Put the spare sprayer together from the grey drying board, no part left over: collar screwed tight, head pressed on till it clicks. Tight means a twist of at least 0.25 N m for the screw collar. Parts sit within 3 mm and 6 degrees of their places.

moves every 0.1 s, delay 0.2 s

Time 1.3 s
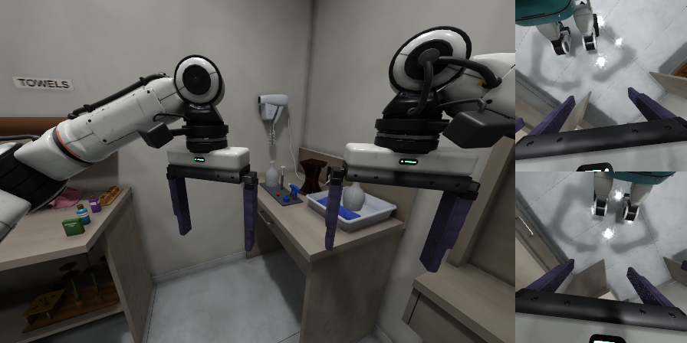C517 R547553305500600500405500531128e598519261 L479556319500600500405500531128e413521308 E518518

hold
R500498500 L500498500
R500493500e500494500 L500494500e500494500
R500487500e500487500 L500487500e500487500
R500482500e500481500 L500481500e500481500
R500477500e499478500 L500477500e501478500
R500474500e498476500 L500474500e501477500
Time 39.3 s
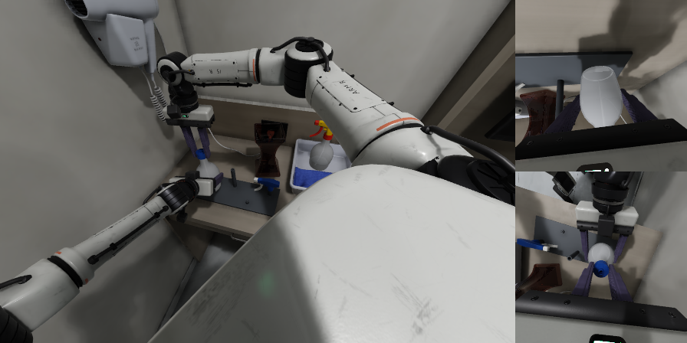C546 R451598364500600500403500523033e524526345 L452625367508556583400501509089e424562245 E453546

R500503500500553501500
R499503500500553501500
R499503500500553500500
R499503500500553500500
R499503500500553501500e500496500
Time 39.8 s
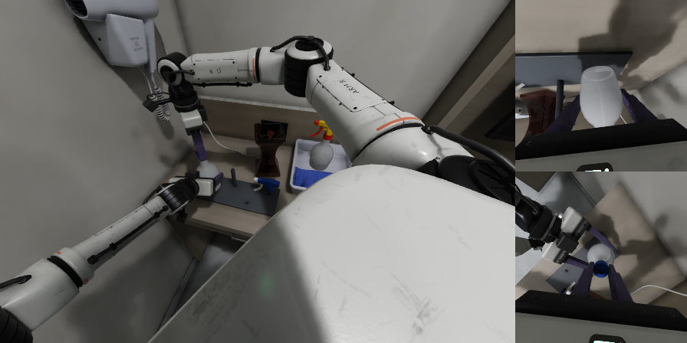C546 R451598364500600500467500594033e524525345 L452625367508556583400501509089e424562245 E453546

R499503500500554501500
R499503500500554500500
R499503501500553500500
R499503501500553501500
R499503501500553501500
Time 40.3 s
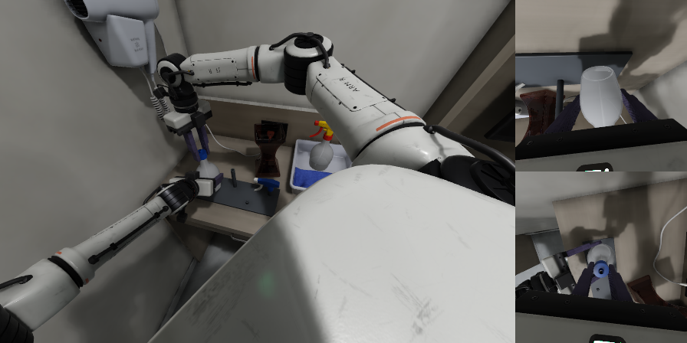C546 R451598364500600500562499579033e523524344 L452626367508556583400501509089e424562245 E453546

R499503501500553501500e499495499
R499503501500554501500
R499503501500554501500
R499503501500553501500
R499503501500553501500
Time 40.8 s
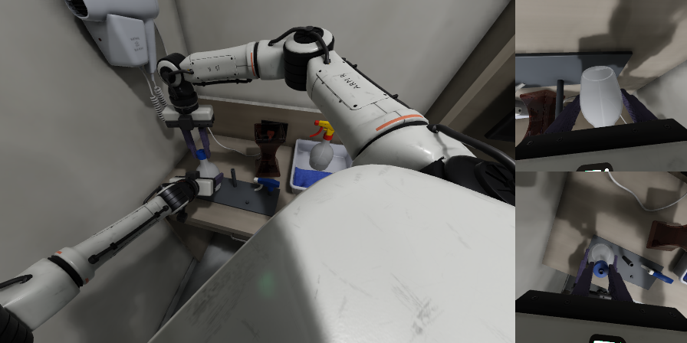C546 R451598364500600500600500490033e523522344 L452626367508556582400500509089e424562245 E453546

R499503501500553501500
R499503501500554501500e499495499
R500503501500554500500
R500503501500553500500
R500503501500549500514e498491497
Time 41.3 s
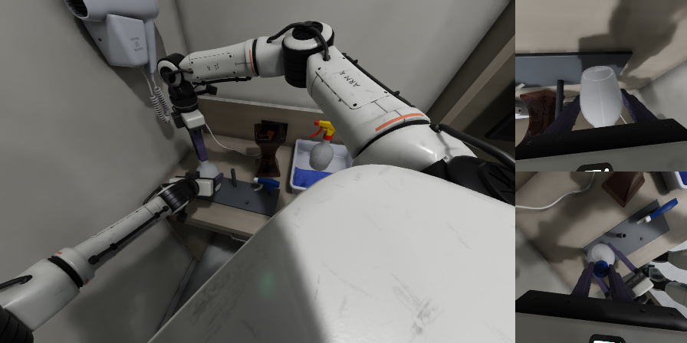C546 R451599364500600500545500411033e522520343 L452626367508556583400500509089e424562245 E453546

R500503501500531500513
R500502500500512500500
R500501500
hold
hold
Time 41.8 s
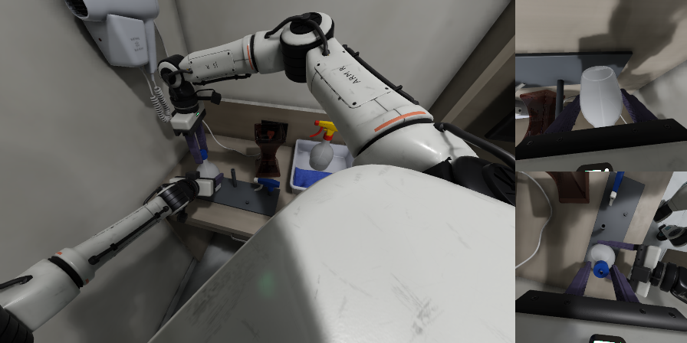C546 R451599364500600500489500401047e522517342 L452626367508556583400500509089e424562244 E453546

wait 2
R500501500500477500500
R500501500500453500500
R500500500500445500500
R500500501500446500500
R500500501500446500500e501501500
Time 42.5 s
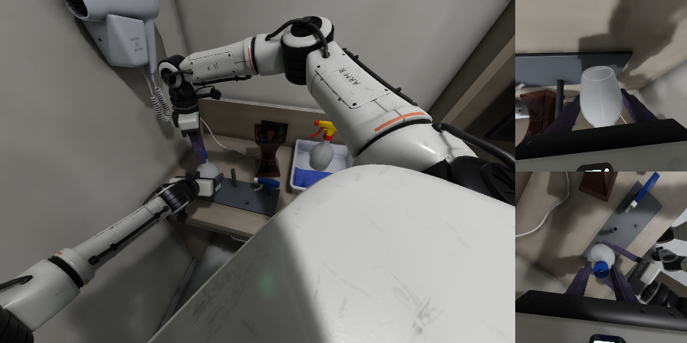C546 R451599364500600500534500406046e522518343 L452626367508556583400500509089e424562244 E453546

R500500500500445500500
R500500500500445501500
R500501500500445500500
R500500500500445500500
R499500500500445500500
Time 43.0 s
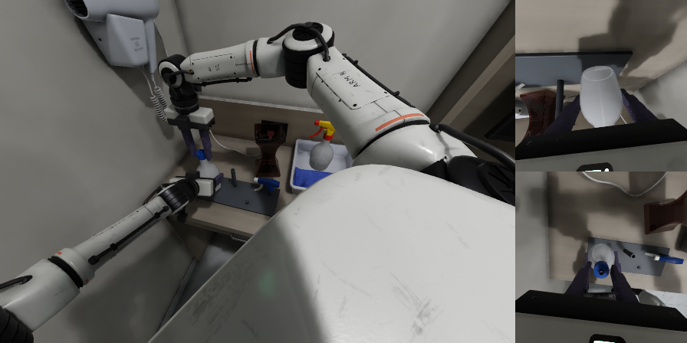C546 R451599364500600500598500482046e523520343 L452626367508556583400500509089e424562244 E453546

R500501501500445500500
R500500500500445500500
R500500500500446500500
R500501500500446500500e501500500
R500500501500445501500
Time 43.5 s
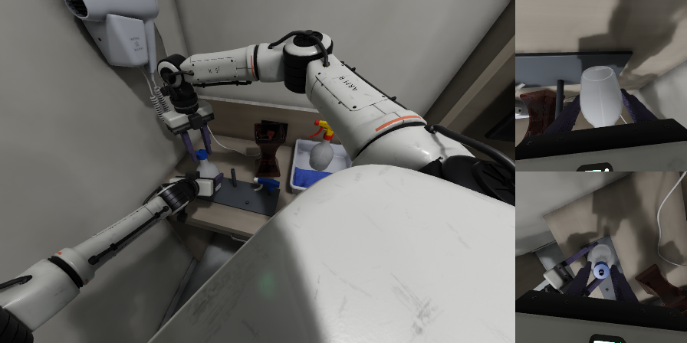C546 R451599364500600500565500576046e523523344 L452626367508556583400500509089e424562244 E453546

R500500500500445500500
R500501500500445500500
R500500500500445500500
R500500500500445500500
R500501500500445500500
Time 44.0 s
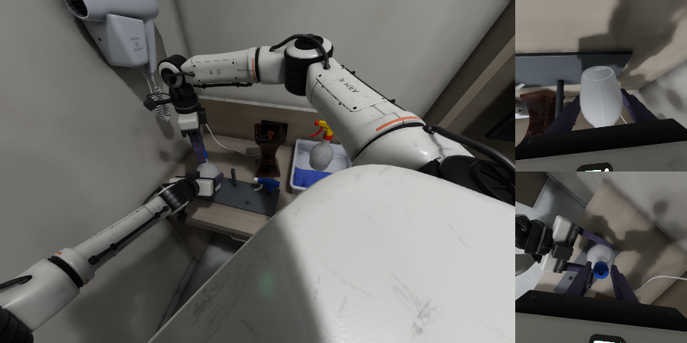C546 R451599364500600500467500594046e524524345 L452626367508556583400500509089e424562244 E453546

R500500500500446500500
R500500500500446499500e499498499
R500500501500445499500
R499500501500445500500
R500501500500445500500
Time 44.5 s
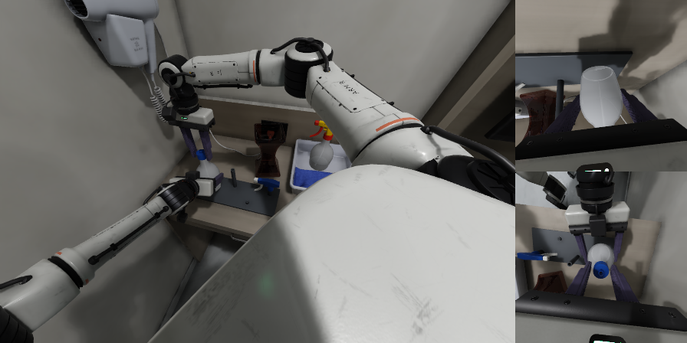C546 R451599364500600500402500519046e524526345 L452626367508556583400500509089e424562244 E453546

R500500500500445500500
R500500500500445500500
R500500500500448500484
R500501500500460500500
R500501500500474500500
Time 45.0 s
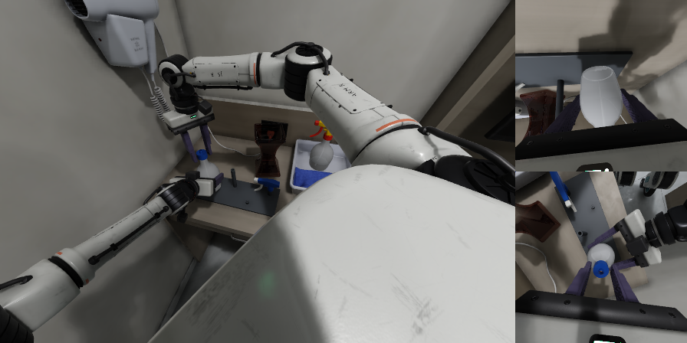C546 R451599364500600500434500425046e524528345 L452626367508556583400500509089e424562244 E453546

R500500500500487500500
R500500500500496500495
hold
hold
hold
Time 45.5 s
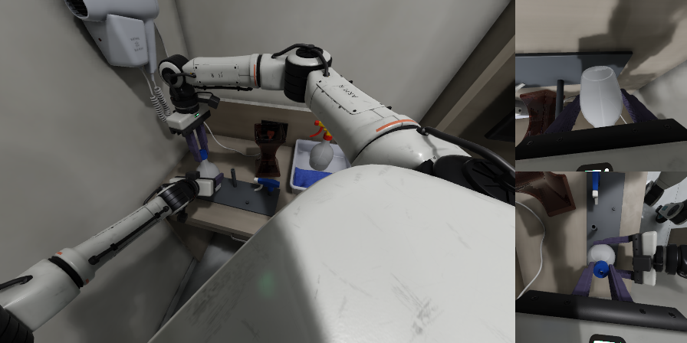C546 R451599364500600500463500407033e524528345 L452626367508556583400500509089e424562244 E453546

hold
R500500500500522500500e499497500
R500500500500545500500
R500500500500552500500
R500500500500552500500
R500501500500553500500e499495499
R500501500499553500500
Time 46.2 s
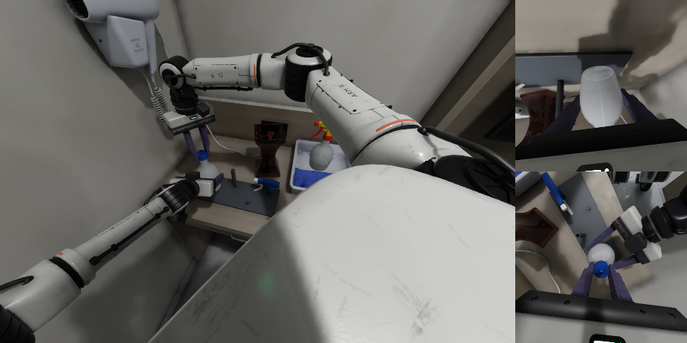C546 R451600364500600500415500447033e524528345 L452626367508556583400500509089e424563244 E453546

R499500500499552500500
R499500500500552500500
R499501500500553500500
R500501500499553501500
R500501500500553501500
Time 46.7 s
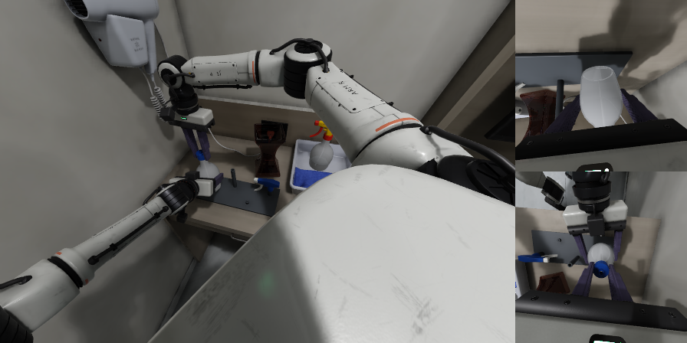C546 R451599364500600501410500543033e524526345 L452626367508556583400501509089e424562244 E453546

R499500500500552500500e499496499
R499500500500552500500
R499500500500553501500
R500501500500553501500
R499500500500553501500e500494499
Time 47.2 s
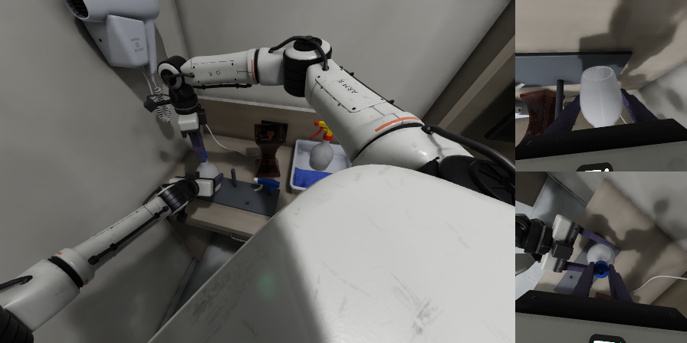C546 R451600364501600500487500599033e523525344 L452626367508556583400501509089e424562244 E453546

R499500501500553501500
R499500501500552501500
R499500501500552501500
R499501501500553500500
R499501501500553500500
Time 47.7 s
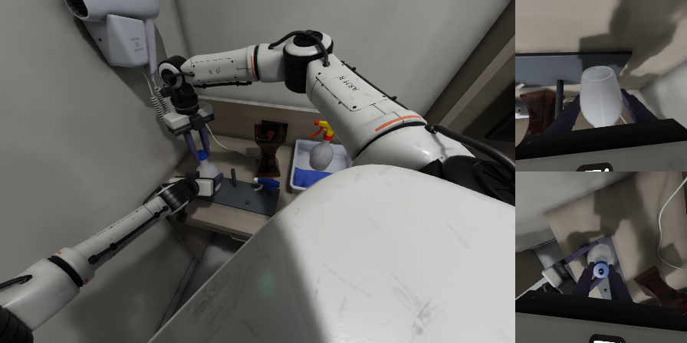C546 R451600364500600500576500565033e523523344 L452626367508556582400500509089e424562244 E453546

R500501501500552501500e501493499
R500501501500552501500
R500501500500553500500
R499501500500553500500
R500501501500553500500
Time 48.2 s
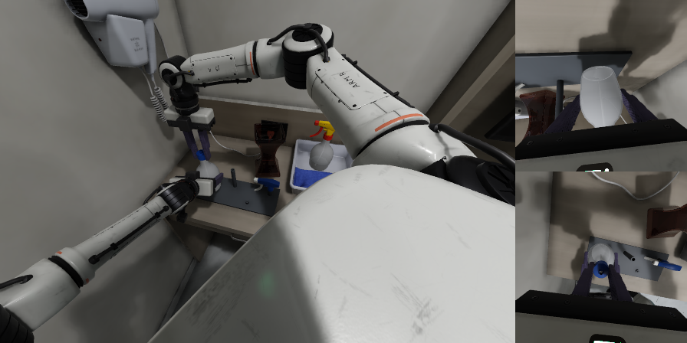C546 R451600364500600500596500471033e523520344 L452626367507556583400500509089e424562245 E453546

R500501501500553500500
R500501501500552500500
R500501500501552500500
R500501500501549500514
R500500501500531500513e499494498
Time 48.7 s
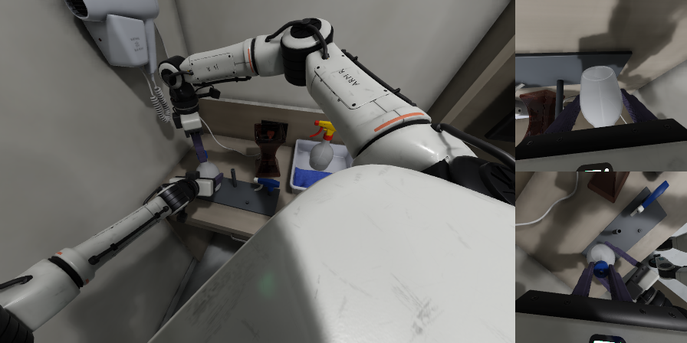C546 R451600364500600500527500404033e522519343 L452626367507556583400500509089e424562244 E453546

hold
R500500500
hold
hold
hold
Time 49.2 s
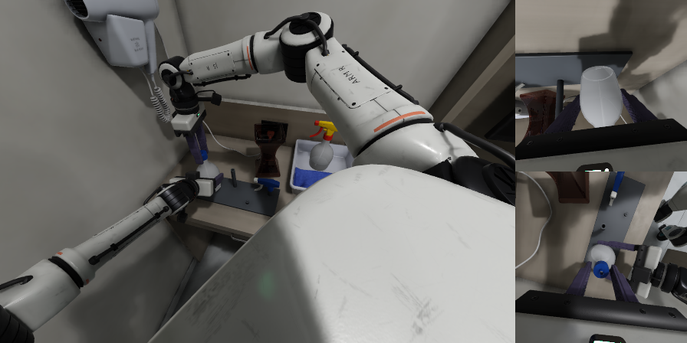C546 R451600364500600500490500401046e521517342 L452626367508556583400500509089e424562244 E453546

hold
R500500500500477500500
R500501500500454500500
R500501500500446500500
R500500500500445500500
R500500501500445500500
R500501501500445500500
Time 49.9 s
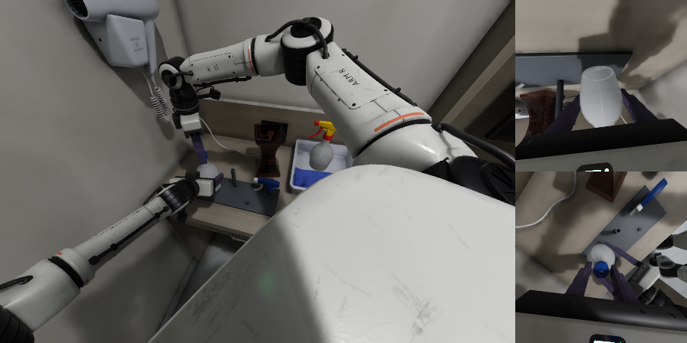C546 R451600364500600500543500410046e522519343 L452626367508556583400500509089e424562244 E453546

R500500501500445500500
R500500500500446500500e501500500
R500500500500446500500
R500500500500445501500
R500501500500445500500
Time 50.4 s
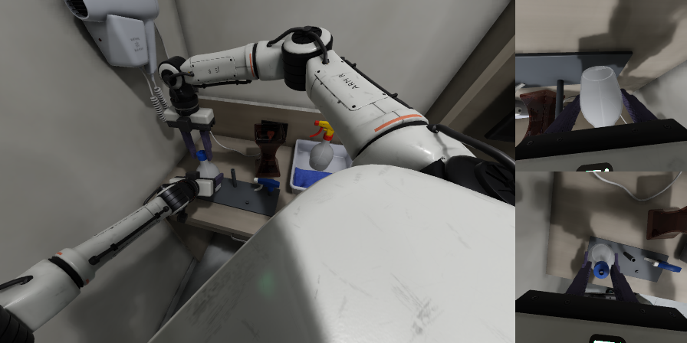C546 R451600364500600500600500492046e522521344 L452626367508556583400500509089e424562244 E453546

R500500500500445500500
R499500500500445500500
R500501500500445500500
R500500500500445500500
R500500500500446500500
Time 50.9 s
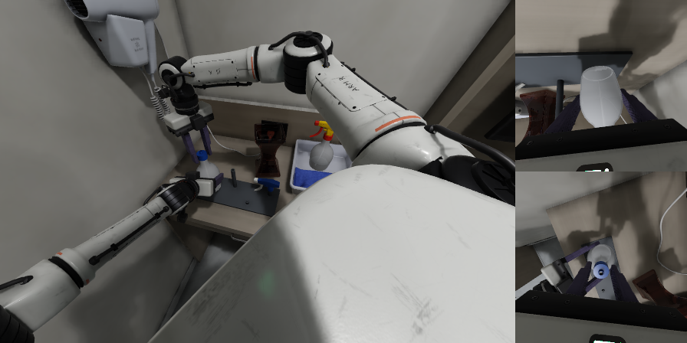C546 R451600364500600500557500582046e523524344 L452626367508556583400500509089e424563244 E453546

R500501500500446500500e501500500
R500501501500445500500
R500499501500445500500
R500500500500445500500
R500500500500445500500
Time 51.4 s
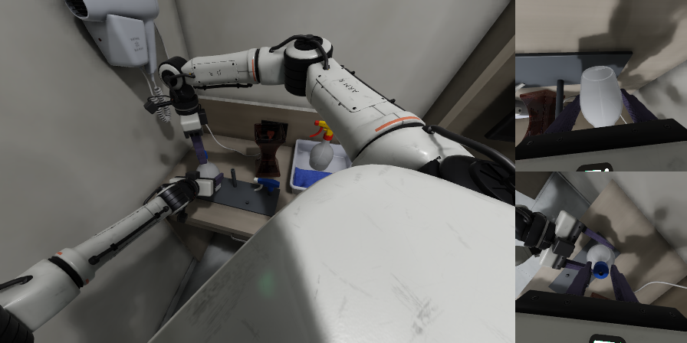C546 R451600364500600500457500590046e523525345 L452626367508556583400500509089e424562244 E453546

R500500500500445500500
R500501500500446499500
R500501500500446499500e498499499
R500500500500445500500
R500499501500445500500
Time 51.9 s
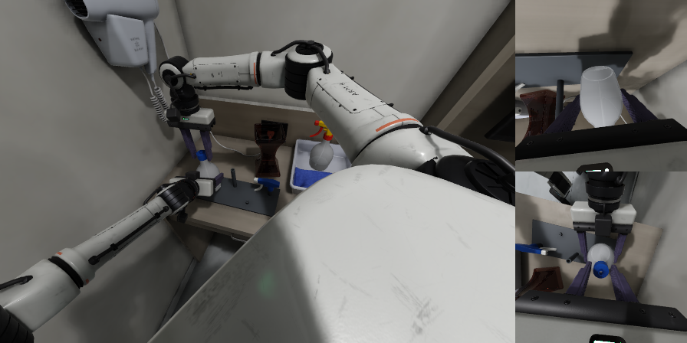C546 R451600364500600500400500509046e524527345 L452626367508556583400500509089e424562244 E453546

R500500500500445500500
R499501500500447500484
R500501500500460500500
R500500500500474500500
R500500500500487500500
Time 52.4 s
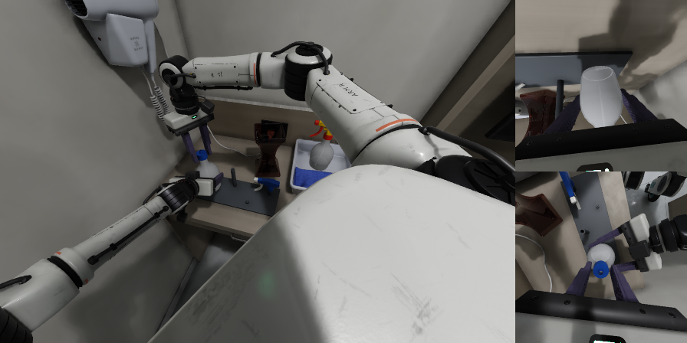C546 R451600364500600500441500419046e524528345 L452625367508556583400500509089e424562244 E453546

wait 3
R500500500500500500494
hold
hold
R500501500500522499500
R500501500500545499500
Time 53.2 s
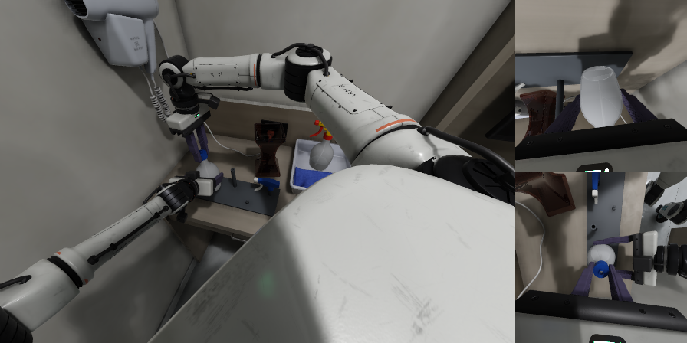C546 R451600364499600500463500407034e524528345 L452625367508556583400500509089e424562244 E453546

R500501500500553500500e500496500
R501501500500553500500
R500501500499553500500
R500501500499553500500
R500501500499553500500
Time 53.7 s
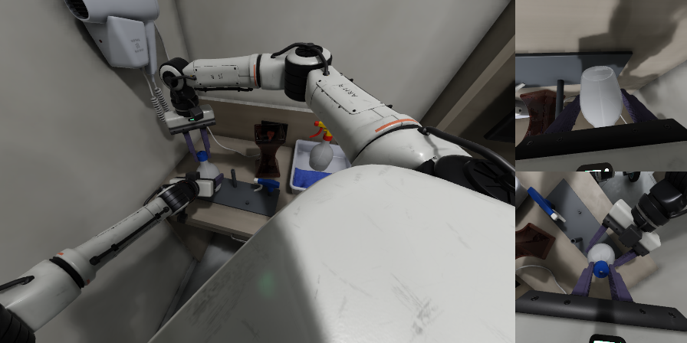C546 R451601364500600501406500466034e524528345 L452626367508556583400500509089e424563244 E453546

R499501500499554500500e497496499
R499501500499554500500
R499501500500553500500
R499501500500553501500
R499501500500553501500
